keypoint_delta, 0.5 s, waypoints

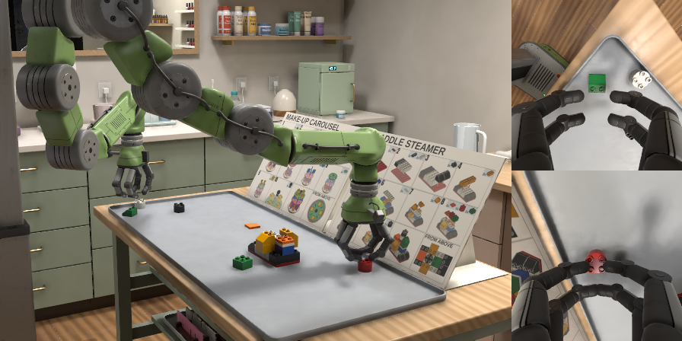R 239 505 1380, 1 100 0, -96 1 -27, 16, tips 18 -16 131, 18 16 131, -18 6 130, -18 -5 130. L -340 468 1780, 1 100 0, 35 0 94, 32, tips 19 24 130, 18 -24 130, -18 -24 131, -18 24 131. Base. Camera 1348, 0 21 98, 100 0 0

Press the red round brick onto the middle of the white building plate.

R428434532484500484512500514t500510495i500486492m500488492r500512492 L500500500502500504499500496t500501499i500500500m500500500r500500500 B500500500
